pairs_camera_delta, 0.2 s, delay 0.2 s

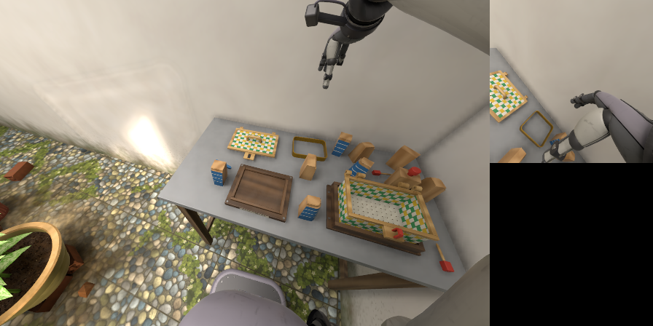R 198 -218 403, 0 63 78, 24 -76 61, 81, tips 13 -11 103, 20 89 104, 5 90 105, -9 33 56. Base. Head 14 51. Camera 1336, 0 -62 -78

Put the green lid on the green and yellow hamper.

position x=-1 y=+0 z=-1 rotation rx=+0.1 ry=+0.0 rz=+0.0 thumb thumb_x=+0 thumb_y=+0 thumb_z=+0 index index_x=+0 index_y=+0 index_z=+0 middle middle_x=+0 middle_y=+0 middle_z=+0 ring ring_x=+0 ring_y=+0 ring_z=+0 | base forward=+31 left=+50 turn_left=+3.2
